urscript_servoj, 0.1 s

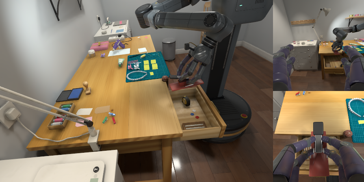R joints -12 75 1 131 -135 109 31, 403 -425 849, 2 -53 -85, -100 -4 0, 15, tips 22 -17 175, 22 18 176, -22 23 176, -22 -22 175. L joints 20 33 -6 113 114 -73 33, 606 59 1080, 6 -100 -7, -99 -6 -9, 151, tips 22 88 176, 22 -88 176, -22 -88 176, -22 88 176. Torso joints 590. Camera 1041 -625 1261, -81 -6 -58, 2 99 -13
servoj([-0.2083, 1.3067, 0.0252, 2.2796, -2.3585, 1.9091, 0.5466]) # right
rq_move(229) # right
set_thumb([0.022, -0.017, 0.175]) # right
set_index([0.022, 0.018, 0.176]) # right
set_middle([-0.022, 0.023, 0.176]) # right
set_ring([-0.022, -0.022, 0.175]) # right
servoj([0.3476, 0.5811, -0.1034, 1.9681, 1.9892, -1.2669, 0.5719]) # left
rq_move(0) # left
set_thumb([0.022, 0.088, 0.176]) # left
set_index([0.022, -0.088, 0.176]) # left
set_middle([-0.022, -0.088, 0.176]) # left
set_ring([-0.022, 0.088, 0.176]) # left
set_torso([0.590])

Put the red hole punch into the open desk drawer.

servoj([-0.0501, 1.2284, -0.1416, 2.2607, -2.4081, 1.9715, 0.5676]) # right
rq_move(254) # right
set_thumb([0.022, 0.007, 0.164]) # right
set_index([0.022, -0.015, 0.158]) # right
set_middle([-0.022, -0.012, 0.159]) # right
set_ring([-0.022, 0.013, 0.159]) # right
servoj([0.3463, 0.5807, -0.1026, 1.9663, 1.9902, -1.2680, 0.5692]) # left
